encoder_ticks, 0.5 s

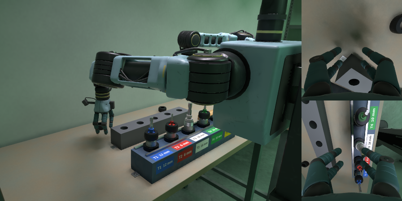R joints 101 34 -89 118 101 -92 -94, 369 -66 234, 0 0 -100, -100 2 0, 45, tips 19 -31 131, 19 30 131, -19 29 131, -19 -30 131. L joints 89 20 -111 52 -77 73 -21, 604 184 73, -1 0 -100, 64 -77 -1, 47, tips 19 31 131, 19 -32 132, -19 -32 131, -19 31 131. Torso joints 704. Base. Camera -195 632 490, 71 -64 -31, -66 -75 2
3194,2435,1038,3392,3199,1001,974,45,19,-31,131,19,30,131,-19,29,131,-19,-30,131,3062,2277,788,2635,1174,2883,1815,47,19,31,131,19,-32,132,-19,-32,131,-19,31,131,704,0,0,2048

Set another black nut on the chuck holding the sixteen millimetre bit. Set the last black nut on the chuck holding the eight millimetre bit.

3169,2525,1010,3185,3150,986,710,46,19,-31,131,19,31,131,-19,31,131,-19,-31,131,3045,2270,785,2622,1168,2866,1812,46,19,31,131,19,-31,132,-19,-32,131,-19,31,131,705,0,0,2048
